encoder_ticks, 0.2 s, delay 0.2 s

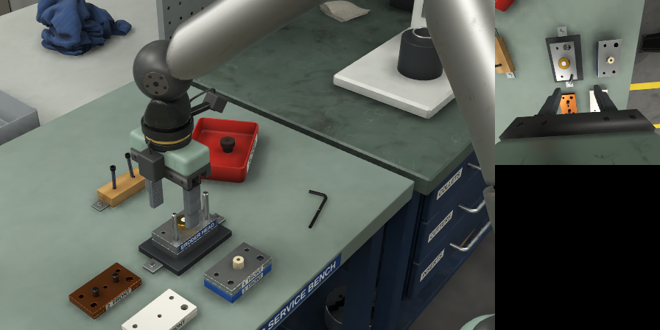R joints 26 36 43 103 -30 52 -59, 547 56 116, 0 0 -100, -100 0 0, 63. Torso joints 572. Camera -35 583 741, 53 -63 -58, -77 -64 0
2338,2458,2532,3224,1706,2642,1373,63,572

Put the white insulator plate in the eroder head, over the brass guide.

2251,2419,2536,3301,1714,2599,1489,80,572
